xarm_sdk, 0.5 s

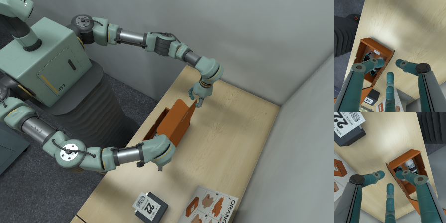R 600 -36 238, -14 8 -99, -49 86 14, 29, tips 0 -23 146, 19 11 146, -19 11 146. L 597 307 239, -14 -8 -99, 48 87 -14, 29, tips 0 23 146, 20 -12 146, -19 -11 146. Base. Camera 777 -198 1111, -28 37 -88, 84 53 -4
right.set_servo_cartesian([599.9, -36.3, 238.2, 172.0, -4.7, -149.8])
right.set_gripper_position(174)
right.move_thumb(0.0, -23.2, 146.2)
right.move_index(19.1, 11.2, 146.2)
right.move_middle(-19.4, 11.1, 146.1)
left.set_servo_cartesian([597.1, 306.9, 239.1, -172.2, -4.7, 150.2])
left.set_gripper_position(175)
left.move_thumb(0.0, 22.6, 146.2)
left.move_index(20.0, -11.6, 145.9)
left.move_middle(-19.2, -11.2, 146.0)
base.move(0.0, 0.0, 0.0)

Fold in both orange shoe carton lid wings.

right.set_servo_cartesian([592.6, -31.8, 205.2, 175.1, -4.4, -149.6])
right.set_gripper_position(92)
right.move_thumb(0.0, -15.7, 146.4)
right.move_index(12.1, 7.2, 146.5)
right.move_middle(-13.4, 7.7, 146.4)
left.set_servo_cartesian([589.9, 304.2, 205.6, -175.2, -4.3, 150.4])
left.set_gripper_position(93)
left.move_thumb(0.0, 14.3, 146.7)
left.move_index(13.4, -8.1, 146.3)
left.move_middle(-12.8, -7.3, 146.5)
base.move(-0.1, -0.2, 0.0)
